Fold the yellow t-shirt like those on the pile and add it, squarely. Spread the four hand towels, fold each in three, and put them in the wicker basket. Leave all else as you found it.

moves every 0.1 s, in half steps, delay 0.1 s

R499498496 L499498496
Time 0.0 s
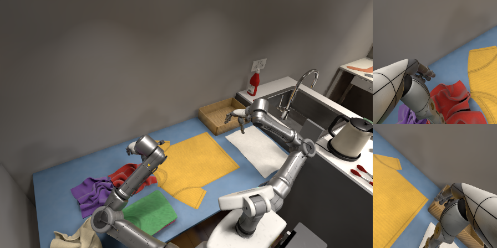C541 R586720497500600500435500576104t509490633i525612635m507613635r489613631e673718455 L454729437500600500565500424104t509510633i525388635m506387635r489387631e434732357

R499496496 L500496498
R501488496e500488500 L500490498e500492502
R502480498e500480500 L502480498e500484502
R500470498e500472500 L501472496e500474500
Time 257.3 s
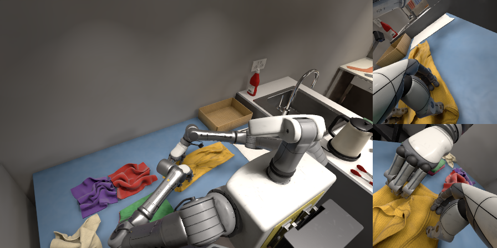C541 R503767457497600498425496433036t514525634i525577635m507577635r489577631e606708459 L515767430502600502425503434036t514475634i525423635m507423635r489423631e459724334

R502502498
Rm500499500
Rt500499500
hold
R502502498 L502500500t500501500
L502502500
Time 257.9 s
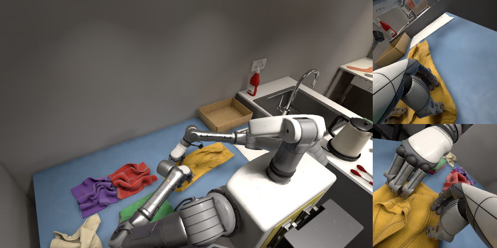C541 R503768457497600498425496434035t514525634i525577635m507576635r489577631e606708458 L515768429502600502425503433036t514475634i525423635m507423635r489423631e459724333

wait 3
R502502500
Rm500501500 L503502495
L505502493
R500502500m500501501 L509502491
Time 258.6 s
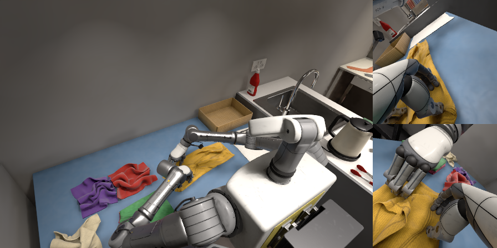C541 R503768457497600498425496434035t514525634i525577635m507576635r489577631e606708458 L515769429502600502425503433036t514476634i525423635m507423635r489423631e459724333

R498502502 L512502488
R498502502 L514502486
R499500504 L512502486
R497500505t500498501 L512502484
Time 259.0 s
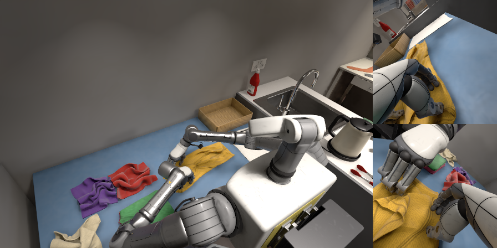C541 R503768458497600498425496434036t514525634i525577635m507577636r489577631e605708458 L517769428502600503425503433036t514476634i525423635m507423635r489423631e460725332

L514502484
R498500502 L514502484t500499500
R498502502m500499499 L514502486
R497500505 L514502486
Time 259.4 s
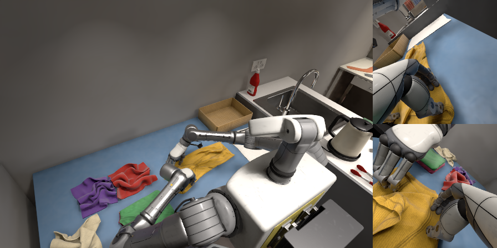C541 R502768459497600498425497434035t514525634i525577635m507577636r489577631e604707458 L519769425502600503425503434036t514475634i525423635m507423635r489423631e461726330

R497500505i500499500 L512502486t500501500
L510502488
R498500502t500497500 L508502489
Lt500502501m500501500
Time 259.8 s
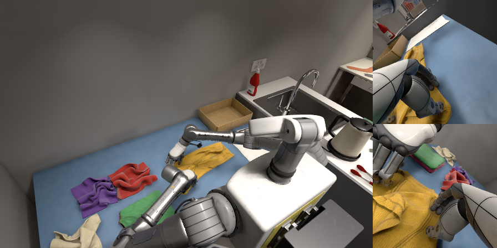C541 R502768459497600498425497434035t514525634i525576635m507576635r489577631e603707458 L521769423502600503425503434035t515474634i525423635m507423635r489423631e462727328

Ri500500501
hold
Lt499503500
Lm499500500
Ri500500499 Lm500499500
R502496500 L503498495
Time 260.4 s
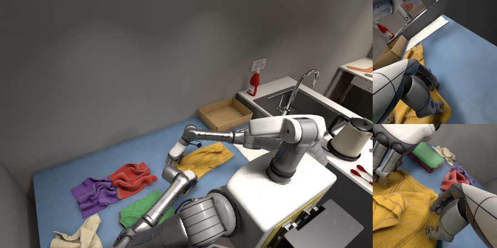C541 R501768460497600498425496434035t514525634i525576636m507576635r489577631e603707458 L521769422502600503425503434035t514474634i525423635m506424635r489423631e462727328

R502486500500500500500 L503488495t499504501
R502476500i500501500m500501500r500501500 L502478498498500500500
R500468500502500498500 L502468500i500499500r500499500
R502468498t500501500i500501500 L502466500498498502500t500499500
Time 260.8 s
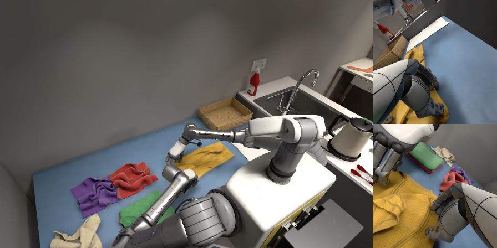C541 R502765460498600498425497434038t514523634i525576635m507577635r489578631e604706459 L521766422502600502425503434039t514478635i525423635m507423635r489423631e461726329

R502468498502500498500 L502466502498500502500t500498499
R502470498502500498500 L502468502496500503500
R502470498502500498500 L502468500
R504472499502500498500i500501500m500501500 L502470500m500499500
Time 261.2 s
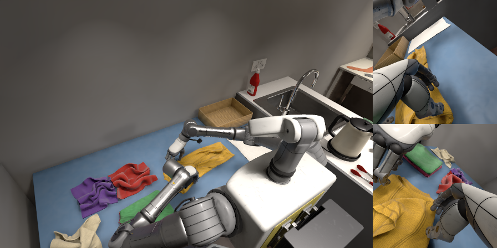C541 R502758460500600500425499434037t514524634i525577635m507577635r489578631e604703461 L522758422500600500426500433038t514476634i525422635m507423635r489422631e459724333

R506474501502500498500 L502472502498500502500
R511474504502502498500 L504474501496500503500
R515474506502502498500 L505474503t500501500
R520476509502502498500t500499500r500501500 L503474506498500502500
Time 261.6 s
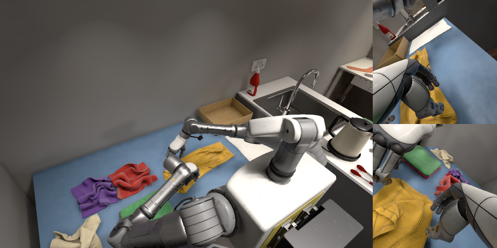C541 R503753460501600501425501434038t514524634i525578635m507578635r489578631e605701463 L522753423499600498426498433038t514476634i525422635m507422635r489422631e458722335

R524476510502504498500 L503474504498500502500
R528476514502504498500 L505474505498500502500
R533476517504504497500 L505474505498500502500i500499500m500499500r500499500
R537476518501506496500i500501500m500501500 L505474507498500502500
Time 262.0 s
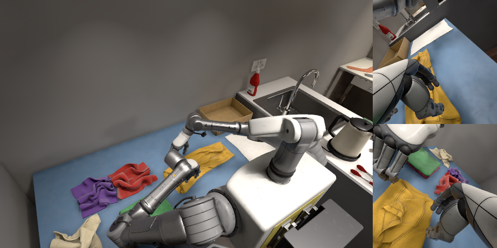C541 R509748464503600503423504437039t514523634i525578635m507578635r489579631e611698466 L522748424498600497426496433039t514477634i525422635m507422635r489421631e457720341

R540476520501506496500 L504474510498500502500
R544478523502506498500 L504476510
R546478525502506498500 L504476510498500502500
R551478528501508496500 L504476510
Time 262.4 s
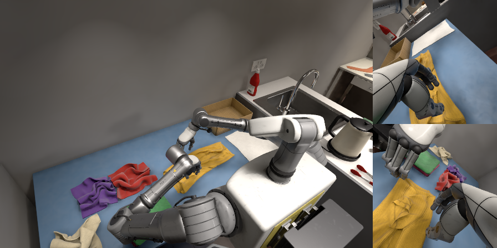C541 R517744469505600504420506440040t514523634i525579635m507579635r489579631e617696467 L523743426497600496426495433040t514477634i525421635m507421635r489421631e456718345

R555478530501508496500 L506476509498500502500
R560480531502510498500 L506478511496500503500
R562480535502510498500 L506478511
R566482536501510496500t500499500r500501500 L506478513498500502500t500501500i500499500r500499500
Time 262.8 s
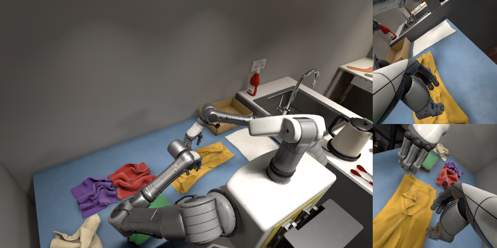C541 R529740475507600505417508445040t514523634i525579635m507579635r489579631e628693469 L523738429495600494426492433040t514477634i525421635m507421635r489421631e456716350

R569480538501510496500 L504480514
R571480539501510496500 L504480514498500502500
R574482543501512496500 L504480514
R578484544501512496500 L504480515498500502500
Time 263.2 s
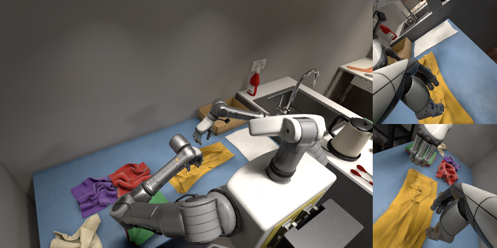C541 R543736484510599505413511452041t514522634i525579635m507579635r489580631e640688469 L524734432493600493426490433041t514478634i525420635m507421635r489420631e456713356

R580484546501512496500 L504482515498500502500m500499500e509492529
R584484547501514496500 L505482517498500502500
R587484549501514496500 L506484515498500502500
R589486549501514496500e553466490 L507484517
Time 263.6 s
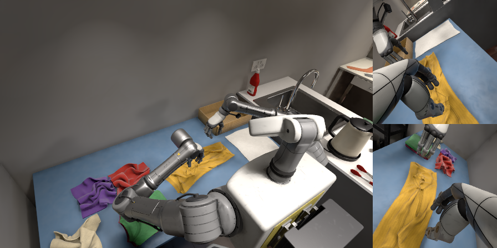C541 R563733496513599505409514462041t514522634i525579635m507579635r489580631e657682467 L525731436491599491426488434042t514478634i525420635m507420635r489420631e458710363

R591486552503514495500 L505484517498500502500
R582488546501512496500 L502486516
R564490534501510496500 L504490512
R538494520 L501494506
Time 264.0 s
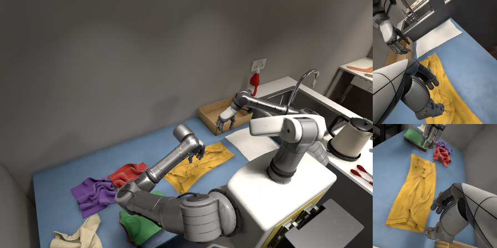C541 R579731505515599505406516470041t514522634i525579635m507579635r489580631e665676465 L526728440490599490426486434042t514478634i525420635m507420635r489420631e459708367

hold
R502496500500502498500
hold
R499498496
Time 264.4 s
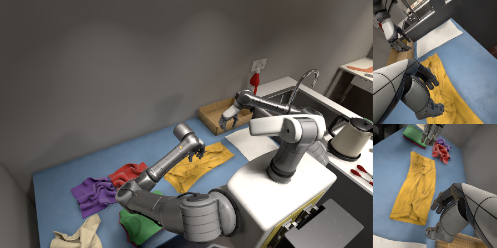C541 R582730508517599504406517472041t514522634i525579635m507579635r489580631e667675464 L526728441490599490426487434042t514478634i525420635m507420635r489420631e459707368

hold
hold
R497498494 L499498494
hold
hold
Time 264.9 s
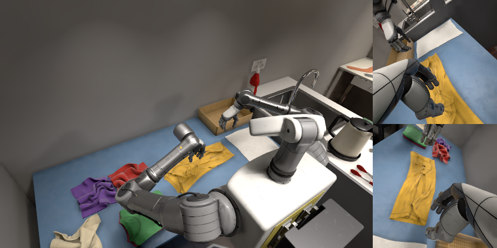C541 R582730507517599504406517472041t514522634i525579635m507579635r489580631e667675464 L526728440490599490426487434042t514478634i525420635m507420635r489420631e459707368

hold
R495502497500498502500 L516502510500502500500
R491504497501494504500 L534508523502506498500
R486510498499490504500 L553514538504508497500
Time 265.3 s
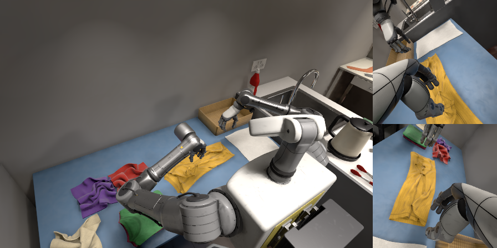C541 R581731507516599505406516471041t514522634i525579635m507579635r489580631e667675464 L529728442491599491425487435042t514478634i525420635m507420635r489420631e460707369

R481514497499488504500 L564520547505510495500
R479518495499488506500 L569524550507510495500
R481522495499490506500 L571526550507508493500
R481526495499490506500 L570530548507508493500
